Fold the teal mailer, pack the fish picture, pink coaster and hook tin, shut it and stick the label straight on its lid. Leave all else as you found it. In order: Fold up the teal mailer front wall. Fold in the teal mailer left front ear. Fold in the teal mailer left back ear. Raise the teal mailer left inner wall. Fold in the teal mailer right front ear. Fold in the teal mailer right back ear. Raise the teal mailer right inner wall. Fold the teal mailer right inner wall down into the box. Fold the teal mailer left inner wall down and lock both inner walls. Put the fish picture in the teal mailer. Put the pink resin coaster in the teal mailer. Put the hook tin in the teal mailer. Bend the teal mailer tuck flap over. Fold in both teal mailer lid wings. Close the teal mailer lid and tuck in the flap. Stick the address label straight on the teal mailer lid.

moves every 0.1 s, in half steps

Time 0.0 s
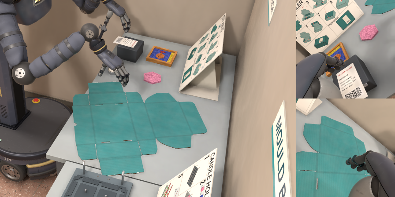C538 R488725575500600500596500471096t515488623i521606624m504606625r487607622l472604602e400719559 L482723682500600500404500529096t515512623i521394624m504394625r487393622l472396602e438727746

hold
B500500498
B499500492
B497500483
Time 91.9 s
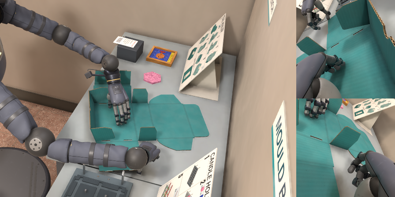C538 R525757489509598520535478591038t512509612i515581612m506544574r490540566l479539559e439715463 L492760556504600498459503591096t515512623i521394624m504394625r488394622l472395602e425713632

R503460537
R502464544t507507497
R500472551t508507497 Lm500505503
R500480554
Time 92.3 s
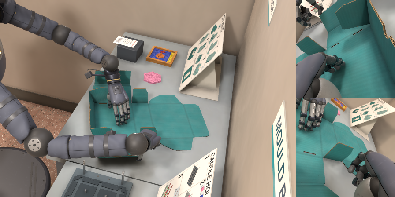C538 R524746496509598520535478591033t516514610i515581612m506544574r490540566l479539559e438715462 L492760556504600498459503591096t515512623i521394624m504393625r488394622l472395602e425713632

R500490554
R499500549 L494562508m500505503
R500516545t501501501
R502528538t499500501
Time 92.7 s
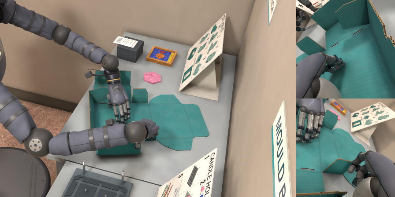C538 R522745506509597521535478591033t519514609i515581612m506544574r490540566l479539559e438718464 L492760556504600498459503591096t515512623i521394624m504393625r488394622l472395602e425713632

R504526523 Lm500506503
Rt498500501
hold
Rt498500501
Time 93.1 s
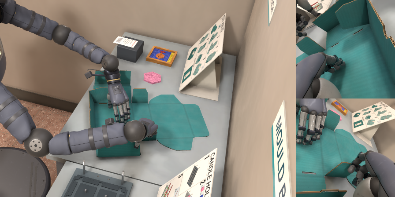C538 R522747509508597521535478591034t517513610i515581612m506544574r490540566l479539559e437719466 L492760556504600498459503591096t515512623i521394624m504393625r488394622l472395602e425713632

hold
Rt499501501
Rt499501501
hold
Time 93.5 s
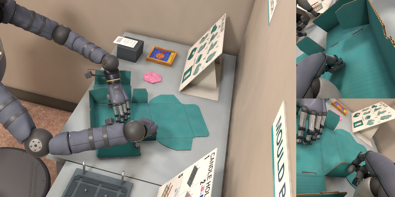C538 R522747509508597521535478591035t515512611i515581612m506544574r490540566l479539559e437720465 L492760556504600498459503591096t515512623i521394624m504393625r488394622l472395602e425713632

Lm501506504
Rt500502500
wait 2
Rt501502499
hold
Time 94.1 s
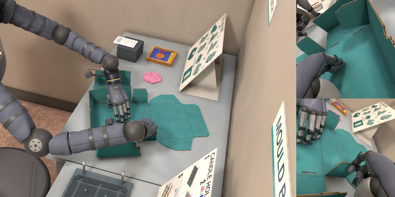C538 R522747509508597521535478591035t515512611i515581612m506544574r490540566l479539559e437720465 L492760556504600498459503591096t515512623i521394624m504393625r488394622l472395602e425713632

hold
hold
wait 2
R506512498499498501500t500501500i501495495
R503512495t500500501
